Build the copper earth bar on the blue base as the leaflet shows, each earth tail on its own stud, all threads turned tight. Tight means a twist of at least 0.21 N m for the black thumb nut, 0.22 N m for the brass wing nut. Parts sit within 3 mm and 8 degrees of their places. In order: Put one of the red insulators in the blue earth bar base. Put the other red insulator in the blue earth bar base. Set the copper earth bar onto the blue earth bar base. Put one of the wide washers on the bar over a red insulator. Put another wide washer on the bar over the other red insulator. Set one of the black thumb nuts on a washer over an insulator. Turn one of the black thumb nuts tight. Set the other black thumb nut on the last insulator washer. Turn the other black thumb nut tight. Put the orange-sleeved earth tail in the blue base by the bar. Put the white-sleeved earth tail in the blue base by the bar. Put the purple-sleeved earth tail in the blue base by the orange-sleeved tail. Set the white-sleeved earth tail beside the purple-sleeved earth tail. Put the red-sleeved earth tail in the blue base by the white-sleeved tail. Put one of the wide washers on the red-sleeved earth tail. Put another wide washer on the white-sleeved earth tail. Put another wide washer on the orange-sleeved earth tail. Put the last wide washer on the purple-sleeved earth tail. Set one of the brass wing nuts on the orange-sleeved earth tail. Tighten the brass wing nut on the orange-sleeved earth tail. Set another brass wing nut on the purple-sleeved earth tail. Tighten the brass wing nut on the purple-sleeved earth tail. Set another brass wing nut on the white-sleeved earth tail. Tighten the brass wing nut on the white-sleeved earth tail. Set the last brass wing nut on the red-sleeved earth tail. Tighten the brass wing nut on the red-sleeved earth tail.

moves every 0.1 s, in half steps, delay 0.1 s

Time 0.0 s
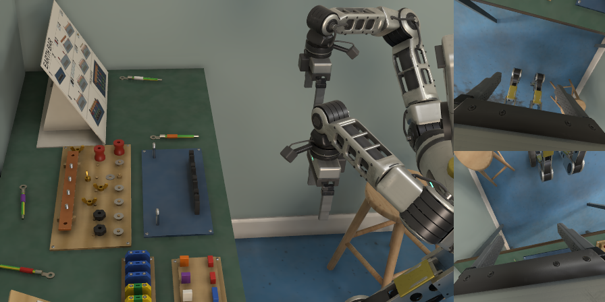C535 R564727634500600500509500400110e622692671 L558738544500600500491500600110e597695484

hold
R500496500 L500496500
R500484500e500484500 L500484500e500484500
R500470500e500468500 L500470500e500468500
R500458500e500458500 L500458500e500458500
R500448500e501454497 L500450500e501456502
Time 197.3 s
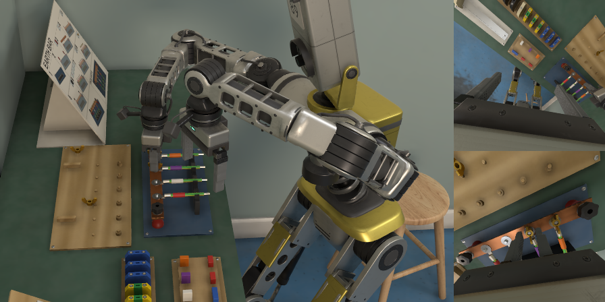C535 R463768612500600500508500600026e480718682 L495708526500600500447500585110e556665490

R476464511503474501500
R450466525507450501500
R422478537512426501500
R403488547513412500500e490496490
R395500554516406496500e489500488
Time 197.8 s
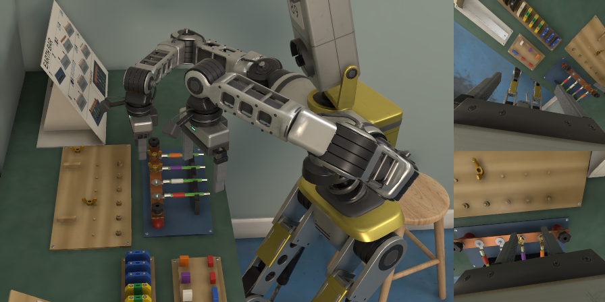C535 R448761620499600507458493591048e479717680 L495708526500600500447500585110e556665490

R393508555517406493500e484502483
R395516554518406491500
R393520555518404491500
R396526556517404489500
R400534554518408486500
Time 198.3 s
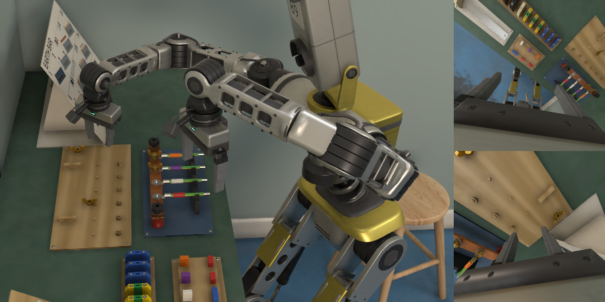C535 R422764633496598519406490533048e475718675 L495708526500600500447500585110e556665490

R418542546518418486500
R443546537514434488500
R470538525508460494500
R487528514504484498500
R497516504
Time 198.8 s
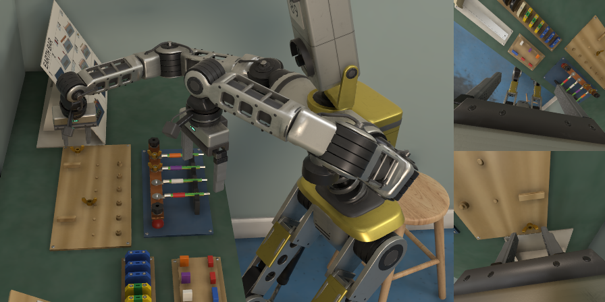C535 R406775643494596527403501476048e470721668 L495708526500600500447500585110e556665490

R500506500501500502500
hold
hold
R497514504
R496528509
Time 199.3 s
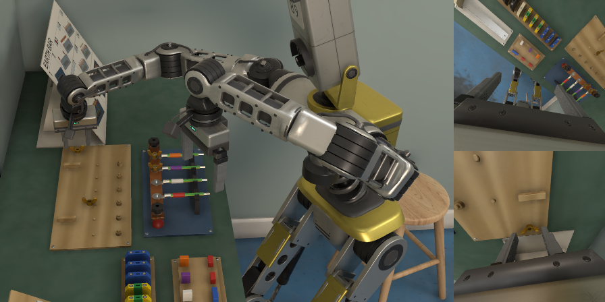C535 R406777644493596527403500476048e470721668 L495708526500600500447500585110e556665490

R498526508500498500500
R499516503
hold
R498502501
R498500501500500500460
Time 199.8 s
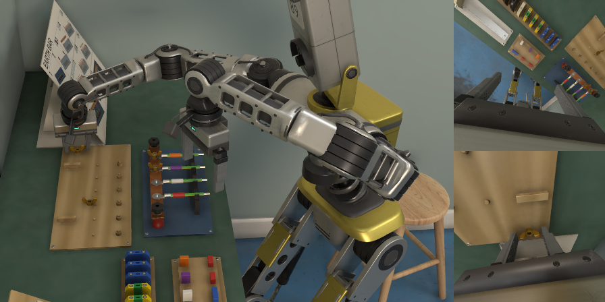C535 R406781645493596527403500475048e470723668 L495708526500600500447500585110e556665490

R500500500500500500460
R500500500500500500463
hold
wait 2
R502484499
R504470498498498501500
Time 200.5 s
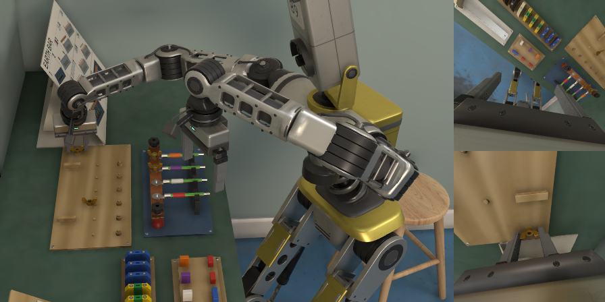C535 R406781645493596527403500475037e470722668 L495708526500600500447500585110e556665490

R516456487497482499500
R535452472495464496500
R559452453494448494500
R576458439494438492500
R588464430493432495500
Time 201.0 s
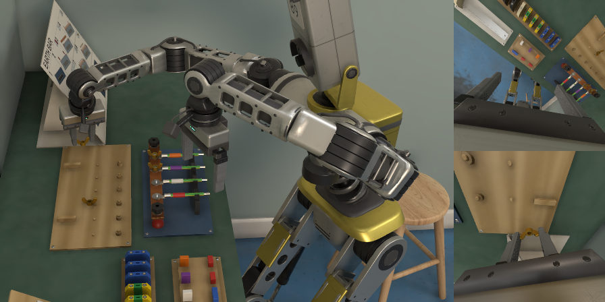C535 R413770639489597522412501453037e474719674 L494708526500600500447500585110e556665490

R593468428494430497500
R595474427496428497500
R594478425497428499500
R595484424498428501500
R597488423497430504500
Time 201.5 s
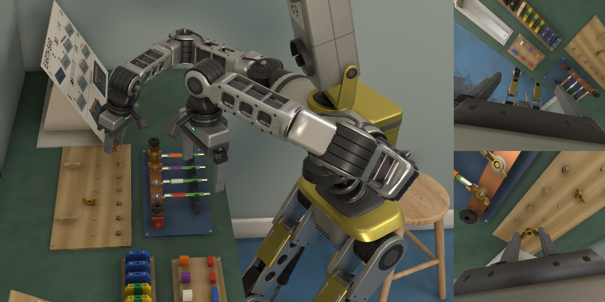C535 R437762620481598508459499409037e478716680 L495708526500600500447500585110e556665490

R595494424498430505500
R588502428502432508500e478500476
R573516441502444508500e479508473
R552526456501456506500e485516481
R527530479499476503500e495512491
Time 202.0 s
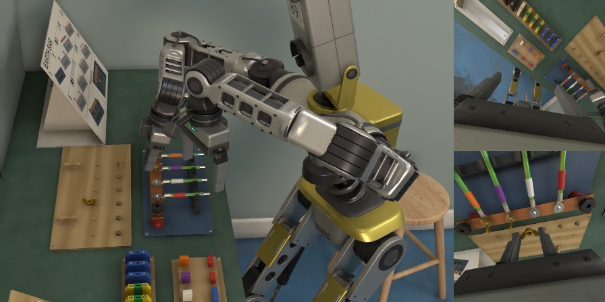C535 R462762600473596494522500403037e474718675 L495708526500600500447500585110e556665490

R508524494
R500512500500498500500
hold
hold
hold
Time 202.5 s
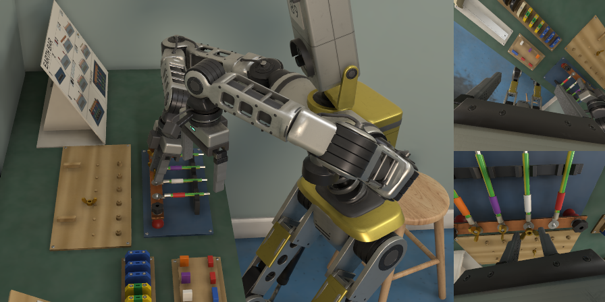C535 R464766598473596492530500405037e474719675 L495708526500600500447500585110e556665490

R500504500
R500506500
R500510500
R500510500
R500508500
hold
